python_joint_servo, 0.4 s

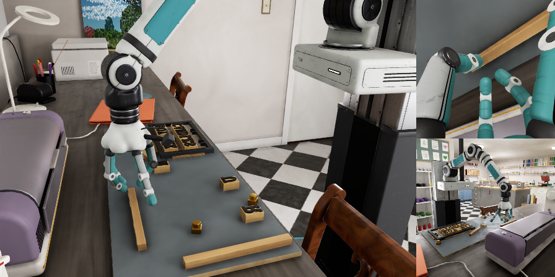R joints -16 59 79 0 42 9, 663 175 61, 0 0 -100, 99 11 0, 24, tips 0 -19 145, 105 -34 136, 13 17 146, -12 16 145, -107 -35 134. Torso joints 762. Base. Camera 622 858 436, -18 -91 -37, -98 19 1
arm.servo_j([-0.281, 1.032, 1.370, 0.004, 0.732, 0.163])
arm.gripper.move(0.024)
arm.move_thumb(0.000, -0.019, 0.145)
arm.move_index(0.105, -0.034, 0.136)
arm.move_middle(0.013, 0.017, 0.146)
arm.move_ring(-0.012, 0.016, 0.145)
arm.move_little(-0.107, -0.035, 0.134)
torso.move(0.762)
base.move(0.000, 0.000, 0.000)

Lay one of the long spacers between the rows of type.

arm.servo_j([-0.281, 1.044, 1.365, 0.004, 0.725, 0.164])
arm.gripper.move(0.021)
arm.move_thumb(0.000, -0.016, 0.144)
arm.move_index(0.107, -0.035, 0.134)
arm.move_middle(0.011, 0.015, 0.145)
arm.move_ring(-0.010, 0.013, 0.145)
arm.move_little(-0.105, -0.034, 0.135)
